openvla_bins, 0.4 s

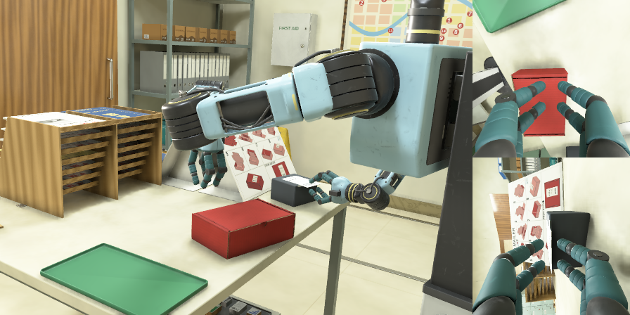R 264 93 1546, -67 -11 73, 2 99 16, 18, tips 18 -18 130, 19 16 130, -19 17 130, -19 -18 130. L -77 58 1194, -5 97 23, -61 -22 76, 17, tips 19 17 131, 19 -16 131, -19 -17 131, -19 17 131. Base. Camera 516, 5 -97 -23

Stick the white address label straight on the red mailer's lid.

127 128 129 128 128 128 14 128 132 128 128 124 128 128 124 128 128 132 128 128 128 128 128 128 128 40 128 128 128 128 128 128 128 128 128 128 128 128 128 128 128
